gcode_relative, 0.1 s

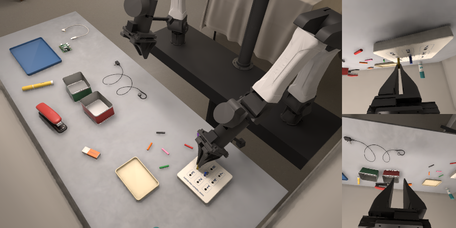R 339 -173 193, 40 1 -92, -3 100 0, 24. L 424 220 46, 77 -14 -63, 18 98 0, 5. Camera 750 452 751, -42 -48 -77, -76 65 1

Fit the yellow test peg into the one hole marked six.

T1 G91 G1 X0.0 Y0.0 Z0.0 A0.0 B0.0 C0.0 S24.2
T2 G91 G1 X0.1 Y0.0 Z-1.6 A0.0 B0.0 C0.0 S0.3
